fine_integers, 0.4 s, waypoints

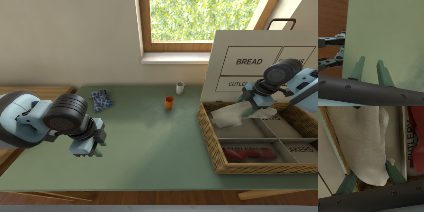R 546 -402 158, 15 0 -99, -99 -1 -15, 66. L 360 222 129, 0 0 -100, 100 1 0, 30. Base. Head 0 45. Camera 189 0 530, 71 0 -70, 0 -100 0
54593,-40237,15815,-21521,21363,-1609,6616,35990,22161,12850,-22042,-22331,-3,3029,0,0,0,16,7817

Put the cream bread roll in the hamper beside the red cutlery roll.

55328,-41026,11816,-21518,21365,-1653,6447,35985,22166,12854,-22043,-22330,-4,3029,-1,-16,1,16,7836
